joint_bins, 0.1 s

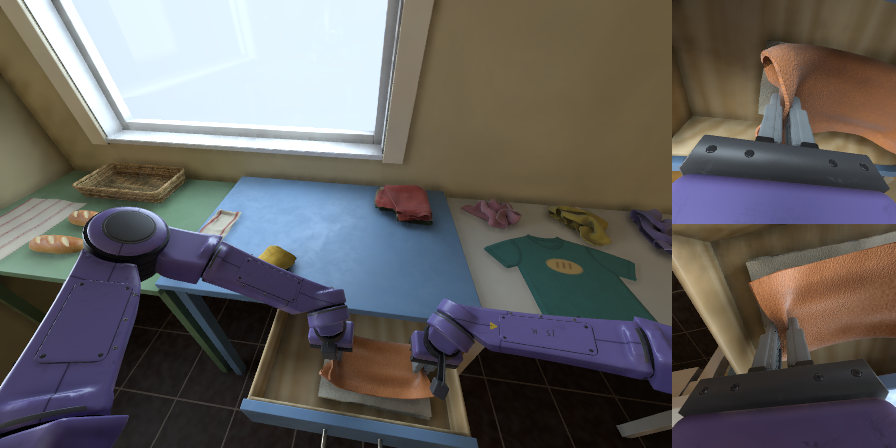R joints 98 50 57 123 61 72 -127, 386 -155 802, 0 7 -100, -1 100 7, 13. L joints 103 26 54 116 71 63 70, 385 52 802, 0 -8 -100, 1 -100 8, 11. Torso joints 728. Base. Head 9 41. Camera 134 13 1452, 74 11 -66, 15 -99 0

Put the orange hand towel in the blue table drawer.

128 128 128 128 128 128 128 20 128 128 128 128 128 128 128 18 128 128 128 128 128 128
